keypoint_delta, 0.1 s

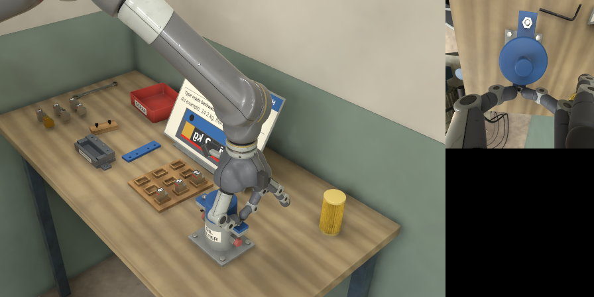R 36 712 792, 0 100 0, 71 0 70, 6, tips 0 -17 158, 30 116 164, 0 12 160, -30 112 167. Base. Camera 818, 0 56 83, 100 0 0

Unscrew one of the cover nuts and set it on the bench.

R500494500507500502494500498t500505498i500496503m500493497r500494503 B500500500
